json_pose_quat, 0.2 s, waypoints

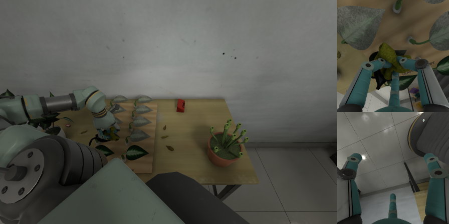R 252 -430 201, 0 0 -100, 17 99 0, 142, tips 0 -82 147, 71 41 147, -71 41 147. L 215 545 109, 0 0 -100, 64 -77 0, 10, tips 0 15 144, 4 -8 141, -15 0 143. Base. Head 40 46. Camera 83 52 703, 53 44 -72, 64 -77 0
{"right": {"position": [0.252, -0.430, 0.201], "rotation": [0.001, 0.083, 0.997, 0.001], "gripper": 0.142, "thumb": [0.000, -0.082, 0.147], "index": [0.071, 0.041, 0.147], "middle": [-0.071, 0.041, 0.147]}, "left": {"position": [0.215, 0.545, 0.109], "rotation": [0.001, -0.940, -0.342, 0.002], "gripper": 0.010, "thumb": [0.000, 0.015, 0.144], "index": [0.004, -0.008, 0.141], "middle": [-0.015, 0.000, 0.143]}, "base": [0.000, 0.000, 0.000], "head": [0.698, 0.806]}

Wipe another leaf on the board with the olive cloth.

{"left": {"position": [0.242, 0.511, 0.108], "rotation": [-0.001, -0.940, -0.341, 0.001], "gripper": 0.033, "thumb": [0.000, -0.018, 0.121], "index": [-0.024, 0.014, 0.110], "middle": [0.025, 0.014, 0.108]}}
